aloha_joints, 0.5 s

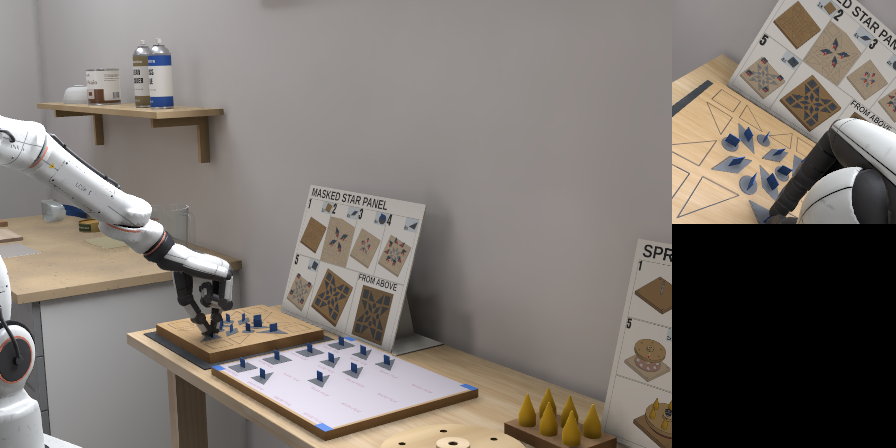R joints -11 -8 131 -63 35 70, 563 17 48, 11 -5 -99, 89 -43 12, 0, tips 22 57 176, 23 74 178, 9 64 89, -14 61 80, -31 59 73. Torso joints 411. Base. Camera -714 -1311 563, 78 61 -17, 61 -79 -3
[-0.192, -0.143, 2.295, -1.107, 0.618, 1.216, 0.00, 0.022, 0.057, 0.176, 0.023, 0.074, 0.178, 0.009, 0.064, 0.089, -0.014, 0.061, 0.080, -0.031, 0.059, 0.073, 0.411, 0.000, 0.000, 0.000]

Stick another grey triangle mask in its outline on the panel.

[-0.191, -0.134, 2.301, -1.125, 0.608, 1.242, 0.00, 0.022, 0.063, 0.174, 0.024, 0.067, 0.175, 0.009, 0.063, 0.090, -0.015, 0.061, 0.079, -0.030, 0.059, 0.073, 0.411, 0.000, 0.000, 0.000]
